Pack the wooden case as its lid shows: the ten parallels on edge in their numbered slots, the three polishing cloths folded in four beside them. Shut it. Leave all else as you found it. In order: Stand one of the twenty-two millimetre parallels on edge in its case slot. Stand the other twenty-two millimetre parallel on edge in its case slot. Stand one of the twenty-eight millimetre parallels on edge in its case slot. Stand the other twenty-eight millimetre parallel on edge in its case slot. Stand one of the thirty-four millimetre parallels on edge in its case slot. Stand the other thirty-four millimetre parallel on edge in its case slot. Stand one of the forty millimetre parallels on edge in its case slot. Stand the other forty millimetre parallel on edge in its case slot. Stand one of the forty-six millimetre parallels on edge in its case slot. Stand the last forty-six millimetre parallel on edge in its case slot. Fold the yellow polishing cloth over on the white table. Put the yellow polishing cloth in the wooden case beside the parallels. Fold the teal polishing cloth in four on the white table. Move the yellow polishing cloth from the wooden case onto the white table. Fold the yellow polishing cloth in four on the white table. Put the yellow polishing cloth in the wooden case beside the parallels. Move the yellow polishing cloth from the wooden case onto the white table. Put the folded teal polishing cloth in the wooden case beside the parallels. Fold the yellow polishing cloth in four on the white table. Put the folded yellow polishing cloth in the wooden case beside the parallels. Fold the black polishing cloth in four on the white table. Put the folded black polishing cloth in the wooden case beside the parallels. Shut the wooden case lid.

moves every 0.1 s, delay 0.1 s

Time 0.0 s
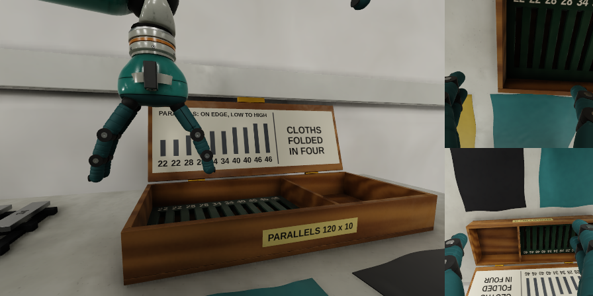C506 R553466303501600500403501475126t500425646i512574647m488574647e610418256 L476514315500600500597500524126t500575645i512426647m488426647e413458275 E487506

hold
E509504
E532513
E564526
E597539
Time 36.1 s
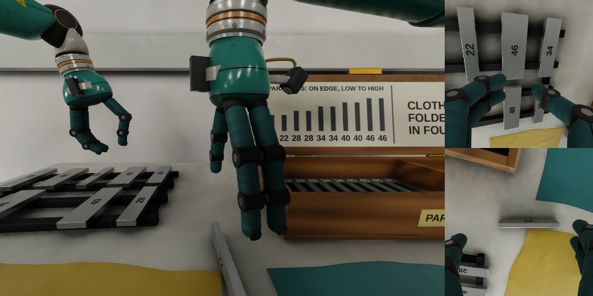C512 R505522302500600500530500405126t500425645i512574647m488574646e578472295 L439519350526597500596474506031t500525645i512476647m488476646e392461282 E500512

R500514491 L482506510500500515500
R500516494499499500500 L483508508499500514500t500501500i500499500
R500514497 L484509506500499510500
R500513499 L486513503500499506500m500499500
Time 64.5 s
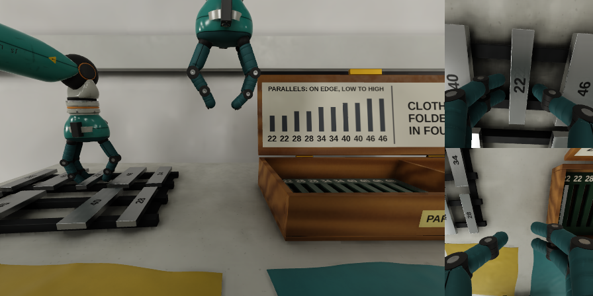C512 R503496333500600500600500503025t500480644i512521646m488522646e565453295 L425540356500600500600500507033t500525645i512475647m488475647e399468287 E500512

Rt500493502i500504501m500504501
hold
hold
hold
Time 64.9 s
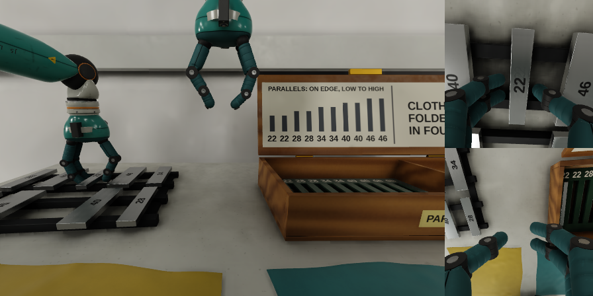C512 R503496333500600500600500499028t500477645i512522646m488522646e565453295 L425540355500600500600500507033t500525645i512475647m488475647e399468287 E500512

Lt500497501i500504500m500505500
Lt500489501i500512500m500513500
Lt500489500i500512500
Lt500494500i500505500m500506499
Lt500491496i500506497m500507496
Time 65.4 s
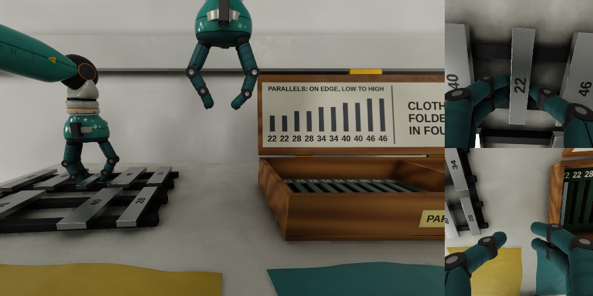C512 R503496333500600500600500500030t500476645i512523646m488523646e565453295 L425540355500600500600500507019t500519646i512483647m488482648e399468287 E500512

Lt500479489i500515493m500517492
Lt500469481i500524488m500526487
hold
Lt500470483i500526488m500527487
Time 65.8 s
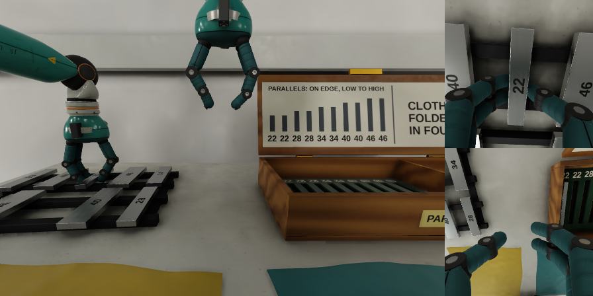C512 R503496333500600500600500500030t500476645i512523646m488523646e565453295 L425540355500600500600500507016t500516644i512483646m488483647e399468287 E500512

Lt500471484
Lm500528487
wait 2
L500498500
L500497500
L501492500
L501487499t500474486i500524489m500526489
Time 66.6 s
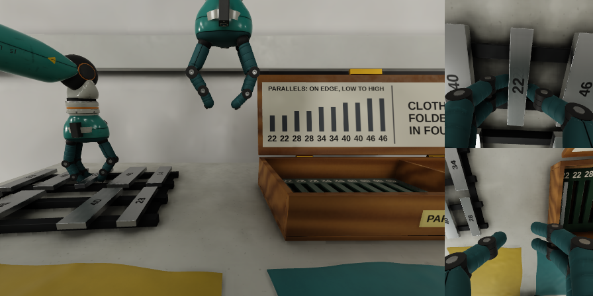C512 R503496333500600500600500500030t500476645i512523646m488523646e565453295 L425540355500600500600500507015t500515644i512483646m488483647e399468287 E500512

L502483499500500499500t500479490i500520491m500521491
L506481498500501497500t500480491i500519492m500520492
L514479494501501493500t500477489i500521491m500523491e493487495
L522478491501500489500t500473486i500524489m500525489e490489492
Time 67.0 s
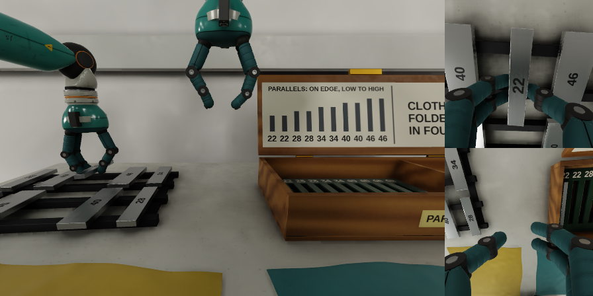C512 R503496333500600500600500500030t500476645i512523646m488523646e565453295 L426534355502600500600498506016t500516644i512483646m488483647e398465286 E500512

L527477488501500486500t500470483i500526487m500527487
L531478486501501484500
L532479485501501483500i500526488
L531479486501501482500t500471484
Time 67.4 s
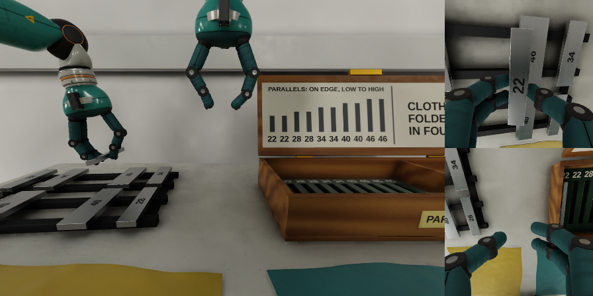C512 R503496333500600500600500500030t500476645i512523646m488523646e565453295 L438524350522598501597478506016t500516645i512483646m488483647e393462282 E500512

L527484487501501483500
L524489487501501483500
L522492488501501482500
L520494489500501482500
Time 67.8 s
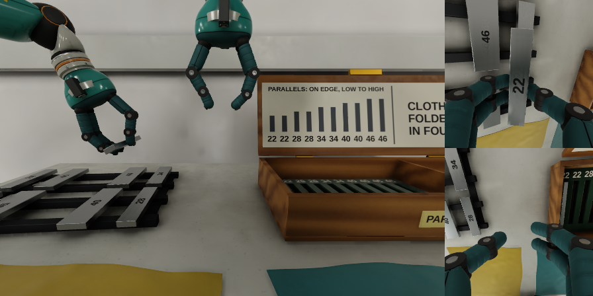C512 R503496333500600500600500500030t500476645i512523646m488523646e565453295 L451517343546589502589454504015t500516645i512483646m488483647e387463277 E500512

L519495488500501482500
L520495488501501482500
L520496488501501482500e490512490
L520496488501501482500
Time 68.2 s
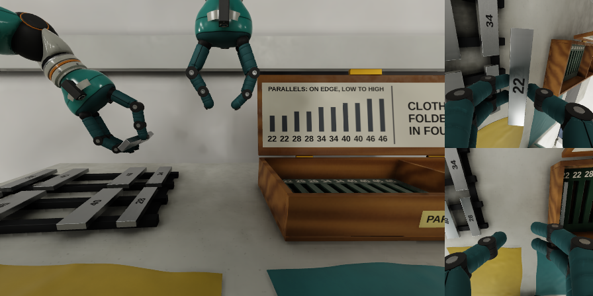C512 R503496333500600500600500500030t500476645i512523646m488523646e565453295 L460514338568573502573432503015t500516645i512483646m488483647e382469273 E500512

L519496488500501482500
L519495489500501482500
L520496488501501483500
L520496488501501483500
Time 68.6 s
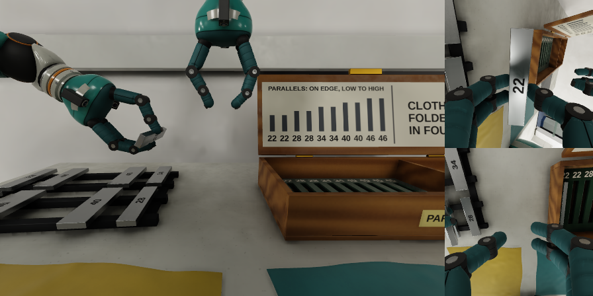C512 R503496333500600500600500500030t500476645i512523646m488523646e565453295 L470511333586552501552414502015t500516645i512483646m488483647e379476270 E500512

L521496488501501482500
L521496488501500482500
L521496488500500482500
L521496488500501483500
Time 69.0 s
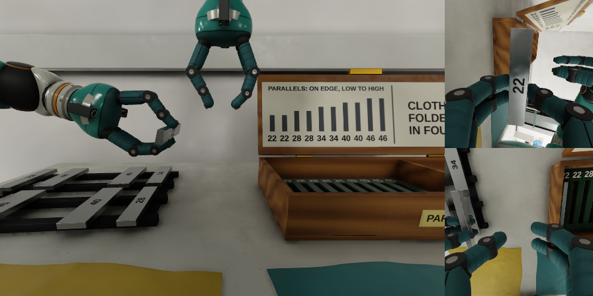C512 R503496333500600500600500500030t500476645i512523646m488523646e565453296 L479509327596528501528404500015t500516644i512483646m488483647e379487267 E500512

L522497491501501486500
L524498493501500490500e510520503
L526499496500500494500e511511507
L526500498
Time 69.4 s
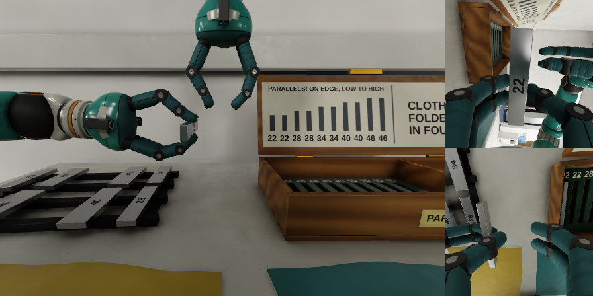C512 R503496333500600500600500500030t500476645i512523646m488523646e565453296 L489507323600507500507400500015t500516644i512483646m488483647e382498267 E500512

L524499499
L520500500
L513500500
L506500500
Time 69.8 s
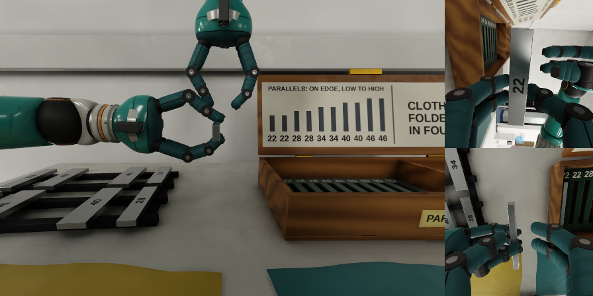C512 R503496333500600500600500500030t500476645i512523646m488523646e565453295 L499507322600505500505400500015t500516644i512483646m488483647e387501271 E500512

hold
hold
hold
R500501499
R500503499
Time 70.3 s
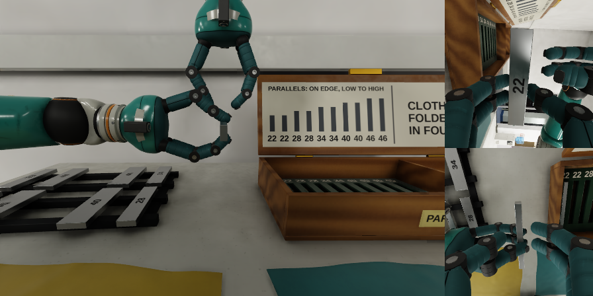C512 R503496333500600500600500500030t500476645i512523646m488523646e565453295 L501507322600505500505400500015t500516644i512483646m488483647e388501272 E500512

R501507498
R502511496
R502513496t500505499i500496499m500497499
R501513497t500503500i500497500m500497500
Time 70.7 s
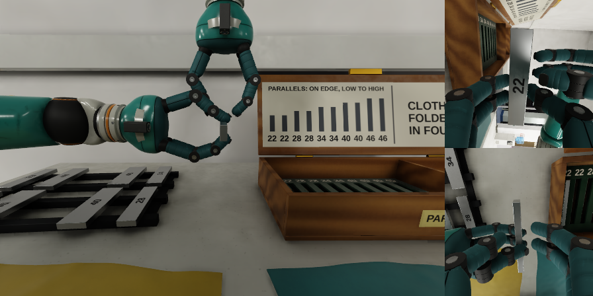C512 R503500332500600500600500500030t500476645i512523646m488523646e566454296 L501507322600505500505400500015t500516644i512483646m488483647e388501272 E500512

R500512498t500506498i500495499m500496499 Li500527487
R500510499t500516494i500488496m500488496
R500507500t500502500i500499500m500499500
R500504500t500508498i500494499m500494499
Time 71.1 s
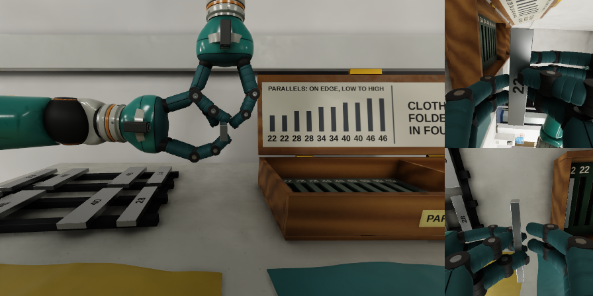C512 R503505331500600500600500500012t500486642i512515644m488516644e568457296 L501507322600505500505400500015t500516645i512483646m488483647e388501272 E500512

Rt500490504i500506503m500505503
Rt500490503
Rt500489504
Rt500497501
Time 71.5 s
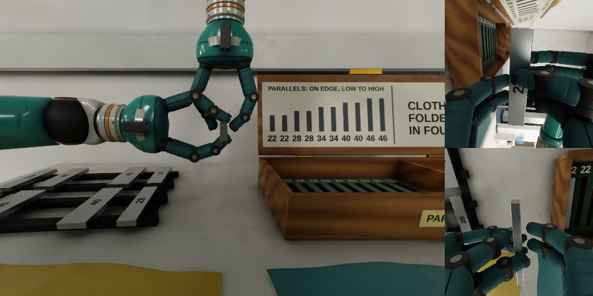C512 R503505331500600500600500500022t500479646i512518647m488518646e568458296 L501507322600505500505400500015t500516645i512483646m488483647e388501272 E500512

Rt500505500i500495500m500496500
Rt500508499m500495500
Rt500507499i500494500m500495500
Rt500507500i500494500m500495500
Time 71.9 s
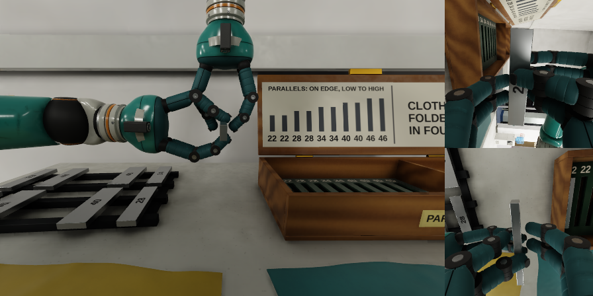C512 R503505331500600500600500500016t500482646i512515647m488516647e568458296 L501507322600505500505400500015t500516645i512483646m488483647e388501272 E500512

Rt500506500i500494500m500495500
Rt500505500i500494500m500495500
Rt500500499i500494500m500495500
Ri500499499m500494500
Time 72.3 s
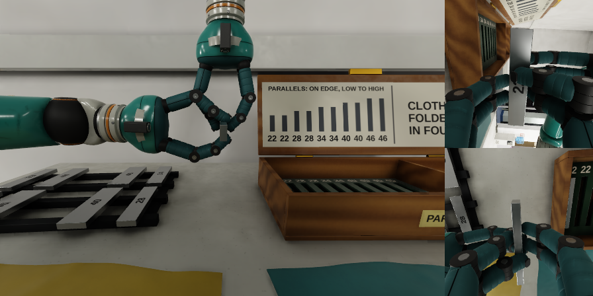C512 R503505331500600500600500500007t500486646i512510648m488511647e568458296 L501507322600505500505400500015t500516645i512483646m488483647e388501272 E500512

Rt500509496i500494497m500495498
Rt500523490i500486493m500487494
Rt500533482i500477488m500479488
Rt500534479i500475486m500476486
